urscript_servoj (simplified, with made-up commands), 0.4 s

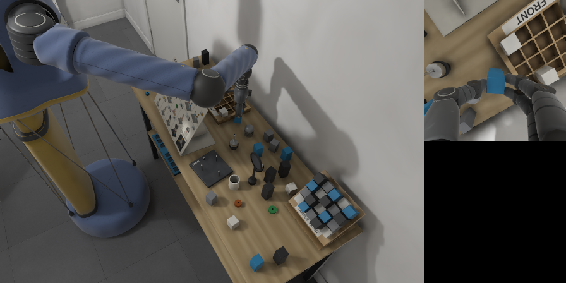R joints 80 40 -102 85 -70 -6 77, 815 -292 96, 0 1 -100, 53 85 1, 30, tips 0 -26 175, 15 27 177, -15 27 177. Torso joints 891. Base. Camera 246 -1257 1296, 24 56 -79, 92 -40 0
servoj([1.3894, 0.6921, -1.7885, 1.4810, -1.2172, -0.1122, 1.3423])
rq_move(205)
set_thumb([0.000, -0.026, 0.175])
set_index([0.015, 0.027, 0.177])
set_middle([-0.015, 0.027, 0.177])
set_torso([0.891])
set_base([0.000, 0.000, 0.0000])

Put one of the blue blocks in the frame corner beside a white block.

servoj([1.4582, 0.6308, -1.8141, 1.4517, -1.2494, -0.0568, 1.1349])
rq_move(229)
set_thumb([0.000, -0.004, 0.167])
set_index([0.015, 0.009, 0.171])
set_middle([-0.015, 0.009, 0.172])
set_base([0.000, 0.000, -0.0001])
